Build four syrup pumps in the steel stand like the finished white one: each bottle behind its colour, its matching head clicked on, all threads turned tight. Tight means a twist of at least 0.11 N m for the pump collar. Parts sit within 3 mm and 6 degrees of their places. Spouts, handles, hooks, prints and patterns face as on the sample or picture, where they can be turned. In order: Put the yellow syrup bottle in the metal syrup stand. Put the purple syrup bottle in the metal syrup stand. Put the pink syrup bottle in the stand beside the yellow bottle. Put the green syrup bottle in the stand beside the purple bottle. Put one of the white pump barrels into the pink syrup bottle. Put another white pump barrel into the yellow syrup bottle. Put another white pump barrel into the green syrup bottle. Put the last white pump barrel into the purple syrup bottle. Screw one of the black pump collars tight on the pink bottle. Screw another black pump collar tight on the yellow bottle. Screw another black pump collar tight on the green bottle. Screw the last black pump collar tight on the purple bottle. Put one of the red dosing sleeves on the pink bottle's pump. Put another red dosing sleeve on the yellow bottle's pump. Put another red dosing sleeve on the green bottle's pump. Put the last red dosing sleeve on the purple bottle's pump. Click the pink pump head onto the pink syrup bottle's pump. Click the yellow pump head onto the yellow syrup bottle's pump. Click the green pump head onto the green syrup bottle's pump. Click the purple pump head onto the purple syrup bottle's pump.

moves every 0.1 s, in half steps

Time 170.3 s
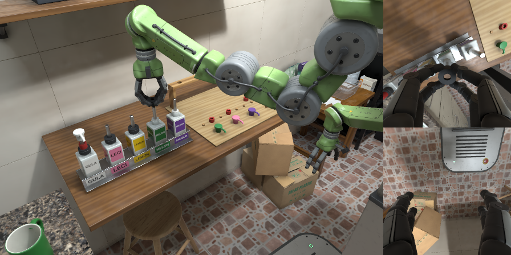C536 R643720483500600500416500446126t518426647i518574647m482574647r482426647e684622427 L469618452500600500599500517011t520514644i518486645m482489644r482512644e534581420

hold
L504496499
hold
hold
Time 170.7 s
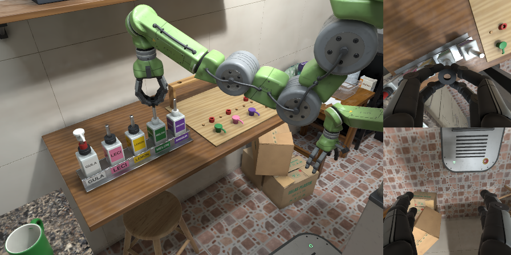C536 R643720483500600500416500446126t518426647i518574647m482574647r482426647e684622427 L469618452500600500599500517011t520514644i518486645m482489644r482512644e534581420

L504504497
L504510497
L502516498
L502520498
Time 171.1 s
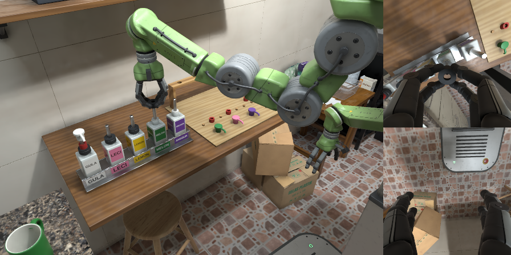C536 R643720483500600500416500446126t518426647i518574647m482574647r482426647e684622427 L469620452500600500599500517011t520514644i518486645m482489644r482512644e534582420

L502526498
L504530497
L504532497
L504534497
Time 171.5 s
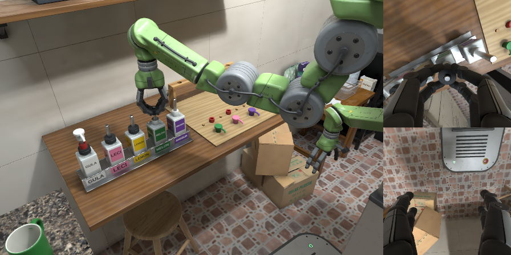C536 R643720483500600500416500446126t518426647i518574647m482574647r482426647e684622427 L469627452500600500599500517011t520514644i518486645m482489644r482512644e535588420

L502534500e504522497
L502532500e504518497
L504526499
L504518497
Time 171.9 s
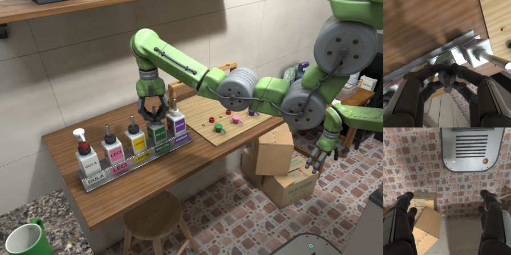C536 R643720483500600500416500446126t518426647i518574647m482574647r482426647e684623427 L469634452500600500599500517011t520514644i518486645m482489644r482512644e535592419

L502508498
hold
hold
hold
L502500500500520500500
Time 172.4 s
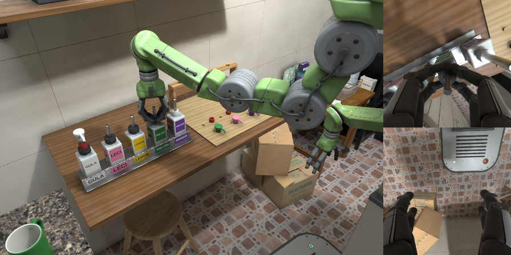C536 R643720483500600500416500446126t518426647i518574647m482574647r482426647e684623427 L469635451500600500599500517011t520513644i518486645m482489644r482512644e535593419

L502500500500546500500
L504500499500576500500
L504500499500596500500
L502500500500606500500
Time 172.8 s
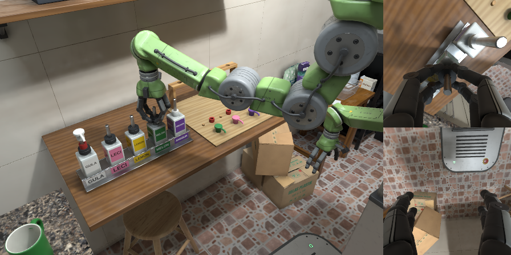C536 R643720483500600500416500446126t518426647i518574647m482574647r482426647e684623427 L469635451500600500594500467011t520513644i518486645m482489644r482512644e536591419

Re500502500 L502500500500610500500e506474497
L504500499500610500500
L504500499500610500500
L504500499500610500500
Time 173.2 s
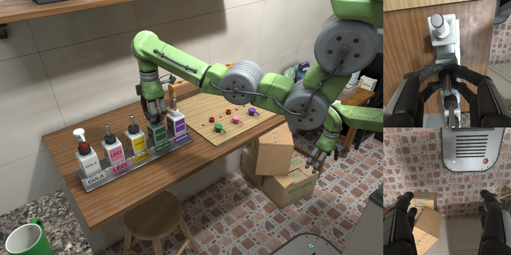C536 R643720483500600500416500446126t518426647i518574647m482574647r482426647e684623427 L469635452500600500542500409011t520513644i518486645m482489644r482512644e537586418

L502500498500610500500
L502500498500610500500e500492500
L504500499500610500500e498500500
L502500498500610500500e498504502
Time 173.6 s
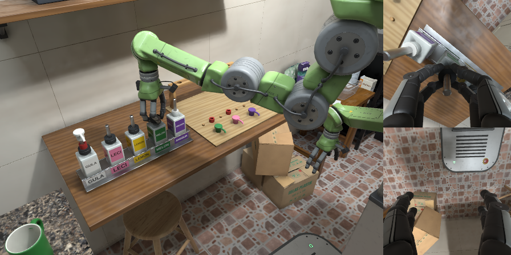C536 R643720483500600500416500446126t518426647i518574647m482574647r482426647e684623427 L469635452500600500473500404011t520513644i518486645m482489644r482512644e537584418

L502500498500610500500
L502500498500610500500e500502502
L502500500500610502500
L502500500500608502500e500502502
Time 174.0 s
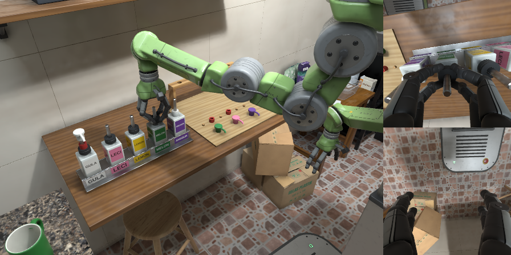C536 R643720483500600500416500446126t518426647i518574647m482574647r482426647e684624427 L469635452500600500412500453011t520513644i518486645m482489644r482512644e537584418

Re500500500 L502500498500608500500e500504502
L502500498500610500500
Re500498500 L502500500500610502500e500502500
L502500500500610502500
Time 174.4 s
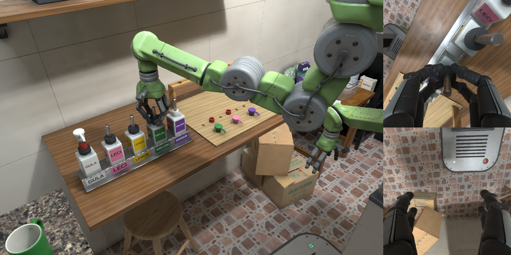C536 R643720483500600500416500446126t518426647i518574647m482574647r482426647e684624427 L469635452500600500408500540011t520513644i518486645m482489644r482512644e537584418

Re500498500 L502500498500610502500e500504500
Re493484507 L502500498500612500500e498512500
L502500500500610500500
L500500500500610500500e500500500
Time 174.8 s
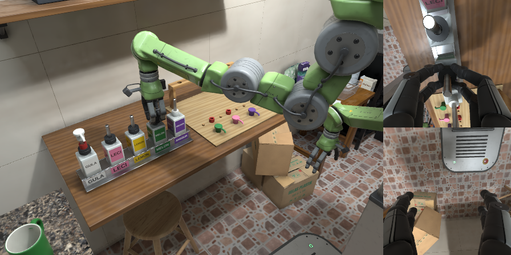C536 R643719483500600500416500446126t518426647i518574647m482574647r482426647e683622428 L469635451500600500457500590011t520513644i518486645m482489644r482512644e537584418

L502500500500610500500e500504500
L502500500502610500500
L502500500502606500500e502496498
L502500500502584500500e502504500
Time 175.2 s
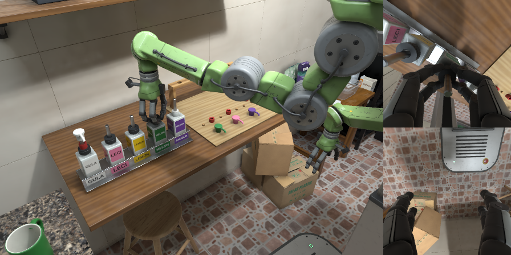C536 R643720483500600500416500446126t518426647i518574647m482574647r482426647e684622428 L469635451500600500543500590011t520513644i518486645m482489644r482512644e537584418

Re498496500 L502500500500558502500
L502500500500530500500
L502500500500510500500
hold
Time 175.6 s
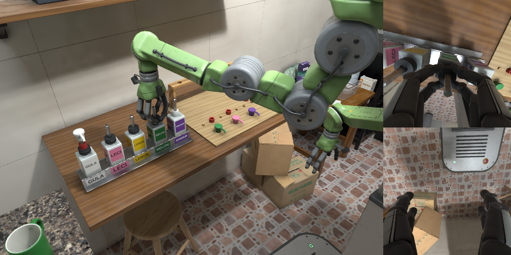C536 R643720483500600500416500446126t518426647i518574647m482574647r482426647e683622428 L469635451500600500566500575011t520513644i518486645m482489644r482512644e537583418

hold
Li500526487
Lt499489495i500519491m500516492r500483491
Lt499499499i500504498m500502499r500497498
Lt499507502i500494502m500491503r500508502
Lt499507502i500492502m500490503r500510502
Lt499507502i500492502m500489502r500510502
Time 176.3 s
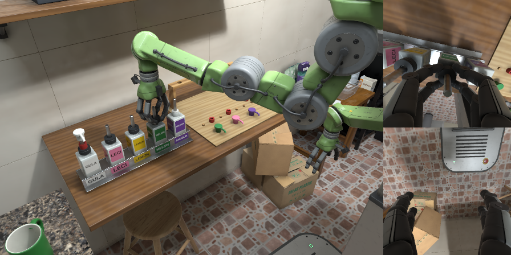C536 R643720483500600500416500446126t518426647i518574647m482574647r482426647e683622428 L469635452500600500566500575020t519519646i518483646m482484646r482517646e537584418

L502500498500496500500t499505501i500492501m500490501r500507501
L502496498500478500500t500503500i500496500m500495500
L504496497500456500500m500499500
L504496499500426502500
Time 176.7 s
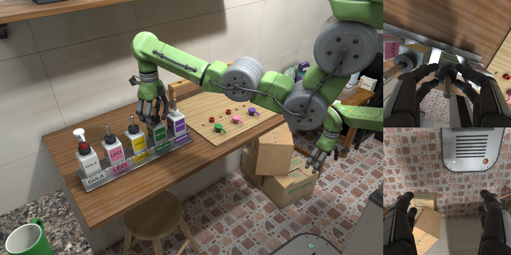C536 R643720483500600500416500446126t518426647i518574647m482574647r482426647e684622428 L469635451500600500553500585031t518523647i518476646m482475647r482523646e537584418

L504498499500404500500
L502498500500394500500
L500498500500392500500
L502500500500392500500i500501500
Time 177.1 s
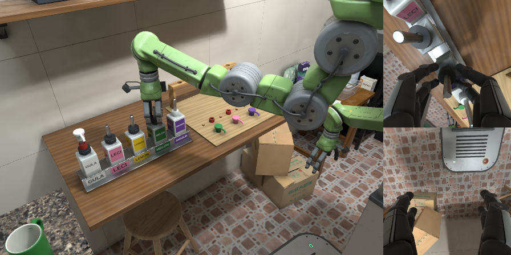C536 R643720483500600500416500446126t518426647i518574647m482574647r482426647e684622428 L469635451500600500482500598031t519524646i518476646m482476647r482524646e537589419

L504498499500392500500
L504498497500392500500
L502498498500392500500
L502498500500392500500
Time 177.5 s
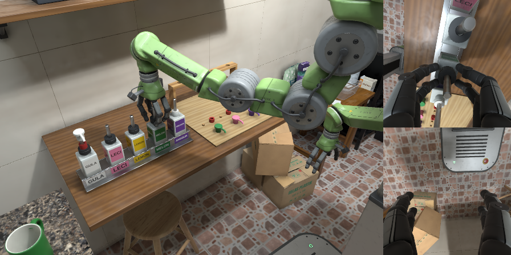C536 R643720483500600500416500446126t518426647i518574647m482574647r482426647e684622428 L469635451500600500423500564031t519524646i518477646m482476647r482524646e536593419

L502498500500392500500
Re500502500 L502498500498392500500e498504502
L502500500498392500500
Re500502500 L504498499500392500500e500500500
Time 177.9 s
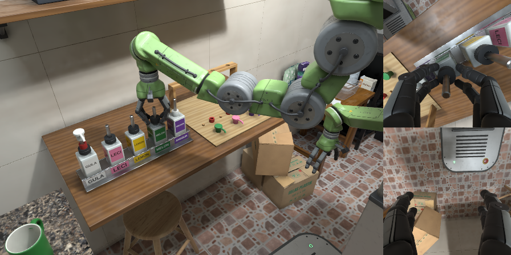C536 R643720483500600500416500446126t518426647i518574647m482574647r482426647e684622428 L469636451500600500402500480031t519524646i518477646m482476647r482524646e535595419

L504498499500392500500e500498498
L504498497500392500500e500496500
L502498500500392500500e498502500
L502498500500392500500e498502500
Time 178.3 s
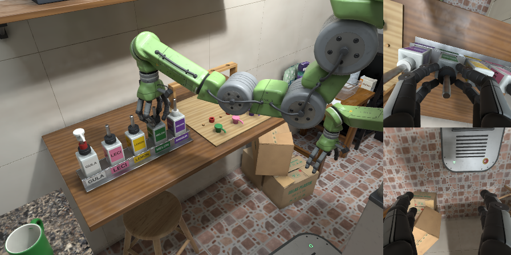C536 R643720483500600500416500446126t518426647i518574647m482574647r482426647e684622428 L469635451500600500437500422031t519524646i518477646m482476647r482524646e535595419

Re500504500 L502498500500396500500t500498500i500502500m500503500r500498500e502496500
L502498498500416500500t500497499i500505499m500505499r500495499
L504500497500442500500t500490497i500515495m500515495r500485495
L504498499500470500500t500498499i500503499m500503499r500497499
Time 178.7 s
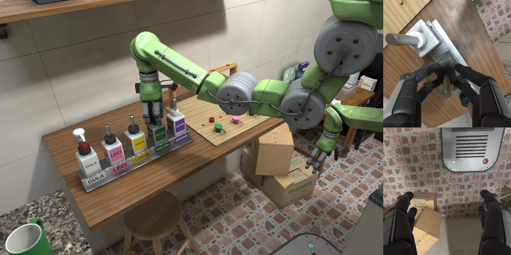C536 R643720483500600500416500446126t518426647i518574647m482574647r482426647e684623427 L469636451500600500503500400022t519520645i518482645m482482645r482519645e535596419

L502498500500490500500t500491498i500512496m500513496r500488496
Lt500504503i500493503m500493503r500506503
Lt500502502i500494502m500495502
Lt500497499i500506498m500506498r500493498
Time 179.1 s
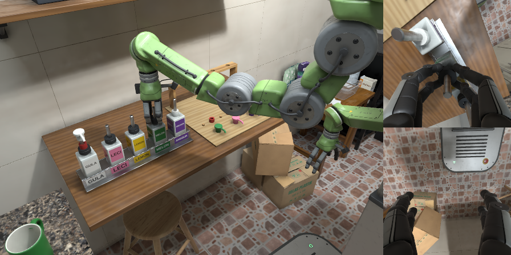C536 R643720483500600500416500446126t518426647i518574647m482574647r482426647e684622427 L469636451500600500508500400018t519518646i518483645m482484645r482517646e535596419

Lt500485494i500523491m500523491r500477491
Lt500478490i500533484m500532484r500467484
Lt500498500i500502500m500502500r500497499
Lt499491496i500512495m500511495r500485494
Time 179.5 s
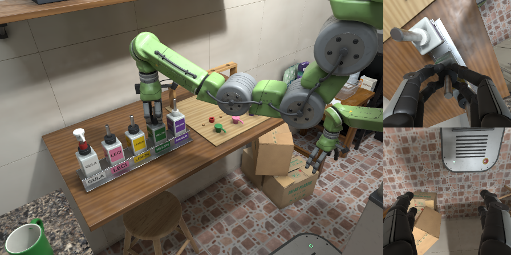C536 R643720483500600500416500446126t518426647i518574647m482574647r482426647e684623427 L469636451500600500508500400012t519515645i518487644m482488644r482514645e535596419

Lt499483492i500523488m500522489r500474487
Lt499481490i500526486m500526486r500472485
L504498499500502502500r500473486
L504498499500520502500t499483492
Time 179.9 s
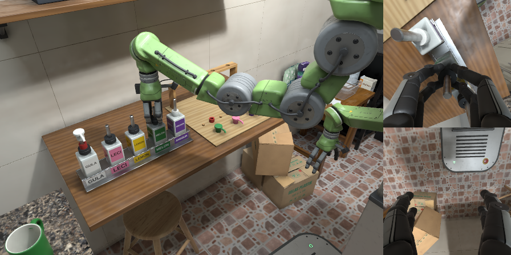C536 R643720483500600500416500446126t518426647i518574647m482574647r482426647e684622427 L469636451500600500507500400011t519513644i518486644m482488644r482513645e535596419

L504498499500544500500
L502498498500574500500i500526486
L502498498500598500500
L502498500500610500500
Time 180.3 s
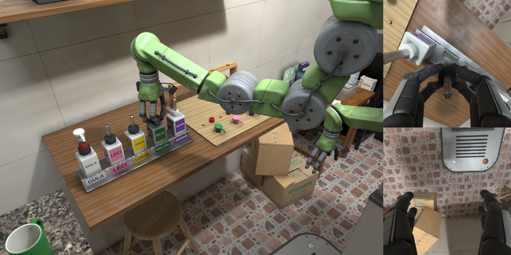C536 R643720483500600500416500446126t518426647i518574647m482574647r482426647e684622427 L469636451500600500459500409011t519513645i518486644m482489644r482513645e536594419

L504496499500612500500
L504498499500612500500
L502498500500610500500
L502498500500610500500
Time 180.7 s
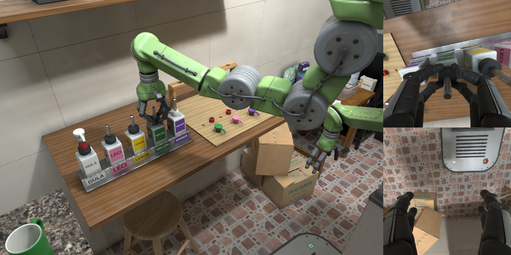C536 R643720483500600500416500446126t518426647i518574647m482574647r482426647e684623427 L469636451500600500409500459011t519513645i518486644m482489644r482513645e536590419

L502496500500612502500
L504498499502612502500
L504498497500612500500
L504498497500610500500
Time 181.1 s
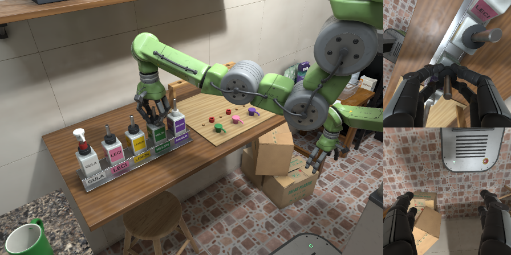C536 R643720483500600500416500446126t518426647i518574647m482574647r482426647e684623427 L469636451500600500412500547011t519513645i518487644m482489644r482513645e537586418

L502498500500610500500e500494500
L502498500500612500500e500502500
L502498500500612500500
L502498500502612500500e500500500
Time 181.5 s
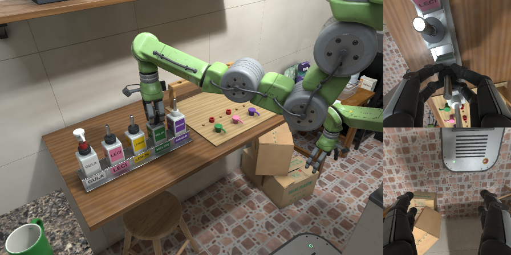C536 R643720483500600500416500446126t518426647i518574647m482574647r482426647e684623427 L469636451500600499474501597011t519513645i518487644m482489644r482513645e537584418

L504498499502610500500
Re495488505 L504498497500610500500e500506500
L502498498500608500500
L502498500500586500500
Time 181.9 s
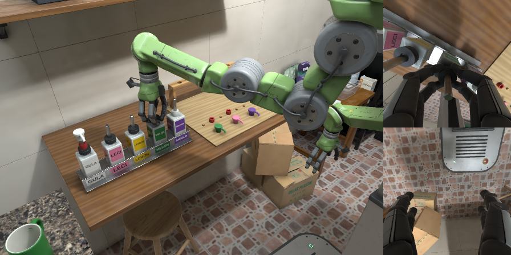C536 R643719483500600500416500446126t518426647i518574647m482574647r482426647e684621428 L469636451500600500551500586011t519513645i518487644m482489644r482513645e537584418

L504498499500558500500i501526486m501523487r501474486e500500500
L504496499500530502500
L504498497500512500500
hold
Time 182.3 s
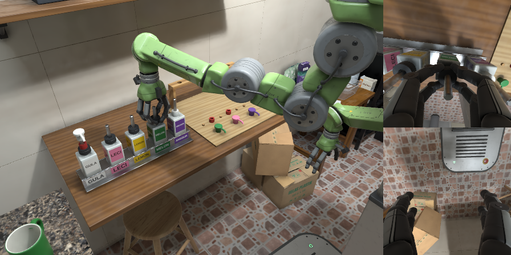C536 R643720483500600500416500446126t518426647i518574647m482574647r482426647e684622427 L469636451500600500573500568011t519513645i518487644m482489644r482513645e538585418

L502498500
Lt499487494i501520490m501518491r501480490
Lt500496498i500507497m500506497r500493497
Lt500501500i500499500m500499500r500501500
Lt500501500i500499500m500499500
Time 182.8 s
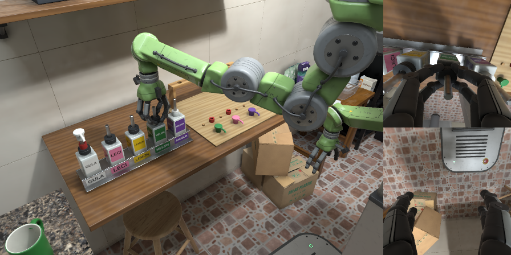C536 R643720483500600500416500446126t518426647i518574647m482574647r482426647e684622428 L469636451500600500573500568014t520515645i518485645m482487645r482515645e537584418

Lt500502500i500499500m500499500r500501500
Li500499500m500499500r500501500
hold
Lt499501500
L502498500500496500500t499502500i500498500m500498500r500501500
L502498500500478500500t499506500i500495500m500493500r500505500
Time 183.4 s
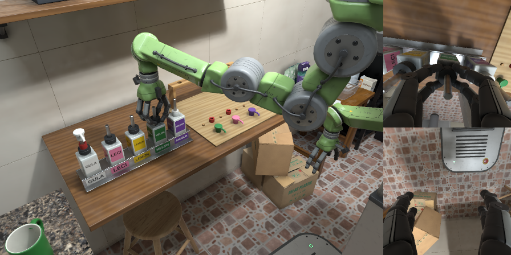C536 R643720483500600500416500446126t518426647i518574647m482574647r482426647e684622428 L469636451500600500572500569018t519517645i518483645m482485645r482517645e537584418

L504498497500456502500t499508501i500493501m500490501r500507501
L504498497500426502500t500505501
L504498499500404500500i500497501m500496501r500503501
L502498500500394500500i500499501m500499501
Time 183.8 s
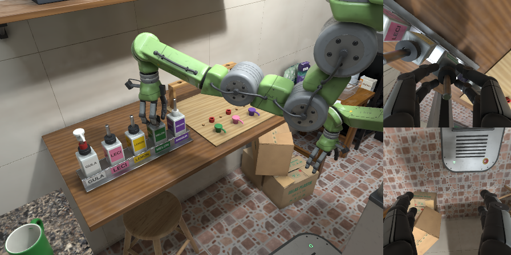C536 R643720483500600500416500446126t518426647i518574647m482574647r482426647e684622428 L469636451500600500530500595031t519524646i518477646m482476646r482523646e537587418

L502498500500392500500
L502498500500392500500t500500501
L502498500500392500500
L502498500500390500500
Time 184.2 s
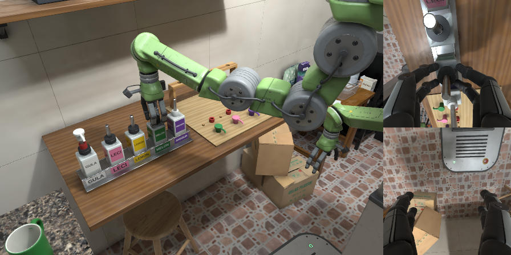C536 R643720483500600500416500446126t518426647i518574647m482574647r482426647e684622428 L469636451500600500445500584031t519524647i518476646m482476646r482523646e536592419

L502498498500390500500
L504498497500392500500
L504498499500392500500
L502498500500392500500e496506503
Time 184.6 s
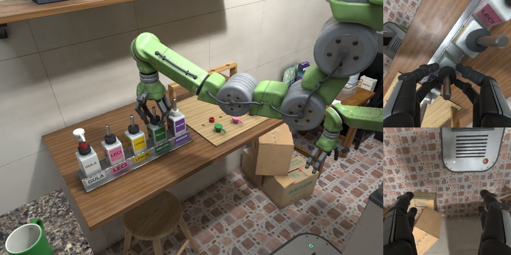C536 R643720483500600500416500446126t518426647i518574647m482574647r482426647e684622428 L469636451500600500402500519031t519524647i518476646m482476646r482523646e535596419

L502498500500392500500e498498500
L502498500500392500500e498498500
L504500499500392500500e498500500
L504498499500392500500e498498500
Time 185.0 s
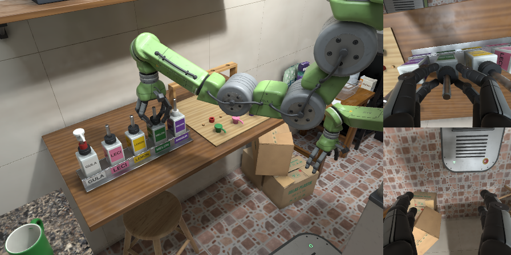C536 R643720483500600500416500446126t518426647i518574647m482574647r482426647e684622428 L469636451500600500418500443031t519524647i518476646m482476646r482523646e535596419

L504498499500390500500e498500500
L502498500500392500500e496500501
L502498500500396500500t500497500i500503500m500502500r500498500e498498500
L502498500500416500500t500496499i500505499m500505499r500495499
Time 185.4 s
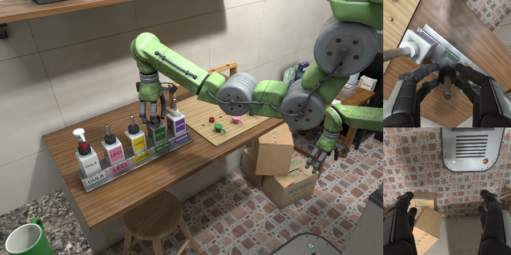C536 R643720483500600500416500446126t518426647i518574647m482574647r482426647e684622428 L469636451500600500480500402029t519522647i518478646m482477646r482522646e535596419

Re500502500 L504498497500442500500t500489496i500515495m500515495r500485495e500496500
L504498497500470500500t500497499i500503499m500503499r500497499
Lt500502501i500497501m500498501r500503501
Li500494503m500494503r500507503
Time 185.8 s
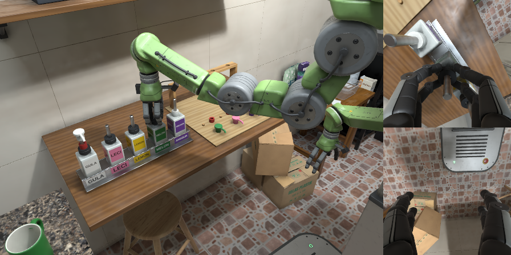C536 R643720483500600500416500446126t518426647i518574647m482574647r482426647e684622428 L469636451500600500500500400022t519519646i518481646m482481645r482518645e535596419

L502498500500500500500t499500501i500496502r500504502
Lt499496501m500498501
Lt500495500
Lt500499499i500503499m500503499r500497499
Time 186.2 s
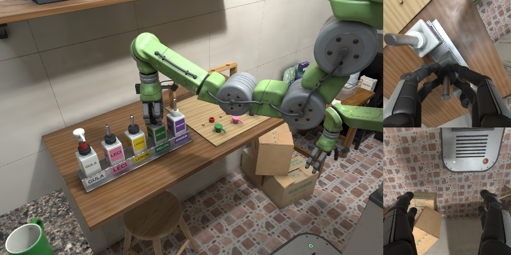C536 R643720483500600500416500446126t518426647i518574647m482574647r482426647e684622428 L469636451500600500500500400022t518517647i518479647m482479647r482521647e535596419

Lt500491496i500516495m500516495r500484495
Lt500484492i500528488m500528488r500473488
Lt500479490i500532484m500532484r500469484
Li500526487m500529485r500473486
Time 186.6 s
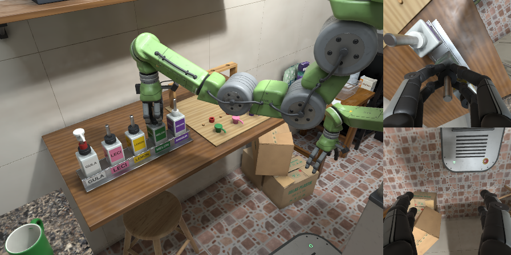C536 R643720483500600500416500446126t518426647i518574647m482574647r482426647e684622428 L469636451500600500500500400007t519512644i518489644m482487645r482514645e535596419

L502496500500504500500i500525487r500473486
L502496500500520500500
L502498500500544502500
L504498497500572502500
